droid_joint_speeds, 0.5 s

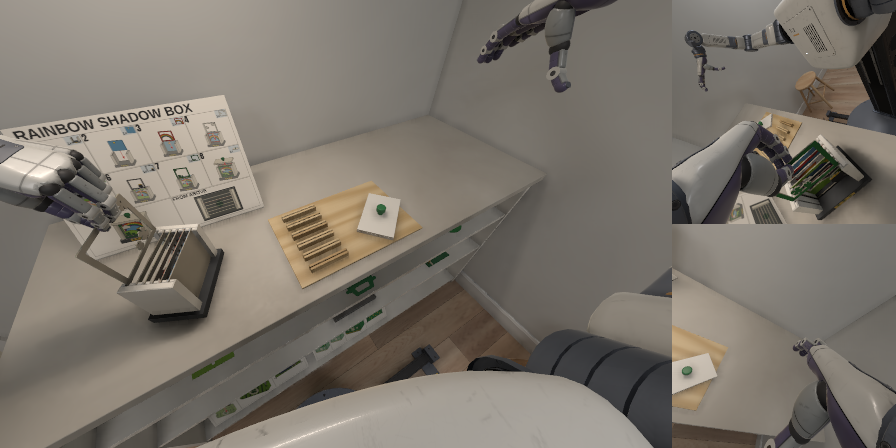R joints 126 75 -82 96 90 -97 21, 479 -440 346, 0 0 -100, 100 0 0, 96, tips 15 -37 106, 21 130 107, 4 130 108, -12 131 104, -31 125 84. L joints 87 67 -61 100 134 -94 -63, 437 264 222, 6 -14 -99, 29 95 -12, 0, tips 16 -44 122, 21 -57 124, 5 -56 124, -10 -40 66, -22 -39 59. Torso joints 581. Base. Camera 126 -21 470, 64 -18 -75, -26 -96 0

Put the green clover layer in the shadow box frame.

[0.00, 0.00, 0.00, 0.00, 0.00, 0.00, 0.00, 0.00, 0.000, 0.000, 0.000, 0.000, 0.000, 0.000, 0.000, 0.000, 0.000, 0.000, 0.000, 0.000, 0.000, 0.000, 0.000, -0.03, -0.03, -0.02, -0.04, 0.01, -0.02, 0.01, 1.00, 0.000, 0.000, 0.000, 0.000, 0.000, 0.000, 0.000, 0.000, 0.000, 0.000, 0.000, 0.000, 0.000, 0.000, 0.000, 0.000, 0.000, 0.000, 0.000]
